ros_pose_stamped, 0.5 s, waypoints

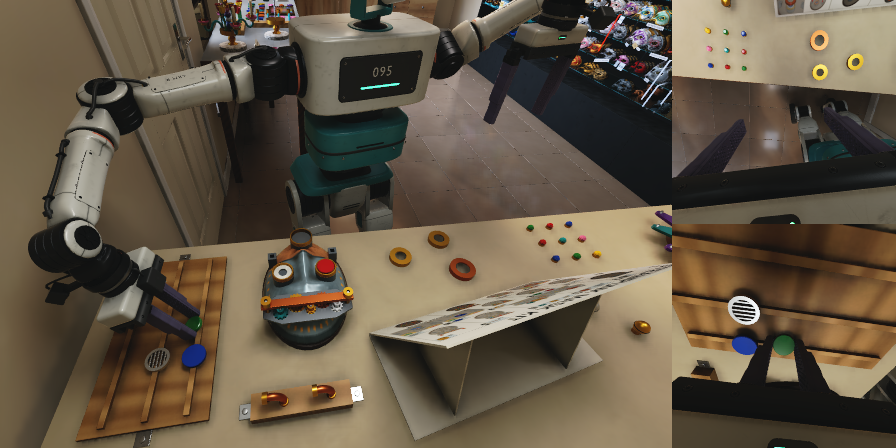R 413 -514 30, 8 35 -93, -97 23 0, 35. L 330 240 314, 0 0 -100, 0 -100 0, 128. Base. Camera 791 -383 610, -65 29 -70, 38 93 4
right_pose: {position: {x: 0.4131, y: -0.5144, z: 0.0298}, orientation: {x: -0.609, y: 0.772, z: 0.114, w: 0.143}}
right_gripper: {position: 0.0348}
left_pose: {position: {x: 0.3301, y: 0.2404, z: 0.3135}, orientation: {x: 1.000, y: 0.000, z: 0.000, w: 0.000}}
left_gripper: {position: 0.1280}
base: {forward: 0.0000, left: 0.0000, turn_left: 0.000}

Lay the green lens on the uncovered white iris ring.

right_pose: {position: {x: 0.4096, y: -0.4698, z: 0.0898}, orientation: {x: -0.612, y: 0.777, z: 0.091, w: 0.114}}
right_gripper: {position: 0.0290}
left_pose: {position: {x: 0.3298, y: 0.2406, z: 0.3141}, orientation: {x: 1.000, y: 0.000, z: 0.000, w: 0.000}}
base: {forward: -0.0001, left: -0.0001, turn_left: 0.000}
